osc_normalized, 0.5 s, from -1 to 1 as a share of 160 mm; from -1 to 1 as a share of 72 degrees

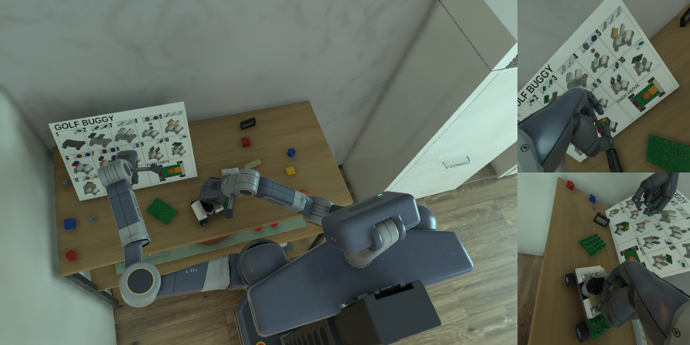R 402 277 51, 0 1 -100, 53 85 1, 0, tips 18 41 105, 19 51 107, 7 43 71, -10 40 62, -21 39 56. L 522 500 152, 0 0 -100, -99 12 0, 11, tips 17 -29 107, 18 -65 108, 6 -43 74, -10 -40 66, -22 -39 59. Base. Camera -117 363 1268, 43 -20 -88, -28 -96 9

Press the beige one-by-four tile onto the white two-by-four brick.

[0.006, 0.001, 0.022, 0.000, 0.000, 0.000, 1.00, 0.000, 0.000, 0.000, 0.000, 0.000, 0.000, 0.001, 0.001, -0.028, 0.001, 0.007, -0.018, -0.002, -0.001, -0.021, 0.000, 0.000, 0.000, 0.000, 0.000, 0.000, 0.77, 0.000, 0.000, 0.000, 0.000, 0.000, 0.000, 0.000, 0.000, 0.000, 0.000, 0.000, 0.000, 0.000, 0.000, 0.000, 0.000, 0.000, 0.000]
